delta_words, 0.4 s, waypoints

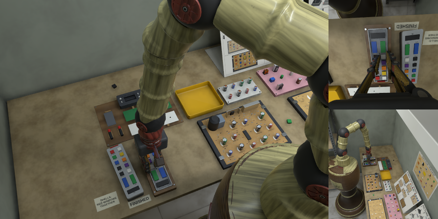R -27 916 450, 0 100 0, -93 0 -37, 21. Base. Camera 957, 1 80 60, 100 -2 0

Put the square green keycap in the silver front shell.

R up 12 away 1 tipaway 0 open 13 B500500500
